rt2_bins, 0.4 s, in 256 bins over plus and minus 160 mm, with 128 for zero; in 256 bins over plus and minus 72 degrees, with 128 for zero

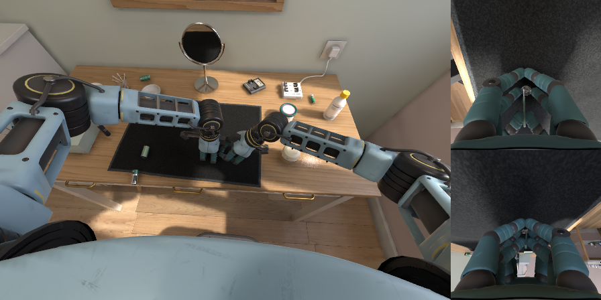R 433 34 36, 0 58 -82, -100 0 0, 0, tips 19 -7 131, 19 6 130, -19 8 131, -19 -8 131. L 435 96 21, 1 8 -100, 100 0 1, 0, tips 19 4 132, 19 -8 132, -19 -15 131, -19 17 131. Base. Head 6 60. Camera 120 6 617, 49 5 -87, 10 -100 0

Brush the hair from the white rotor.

0 128 128 128 128 128 128 255 128 128 128 128 128 128 128 128 128 128 128 128 128 128 128 128 128 128 255 128 129 128 128 126 128 128 127 128 128 129 128 128 128 128 128 128
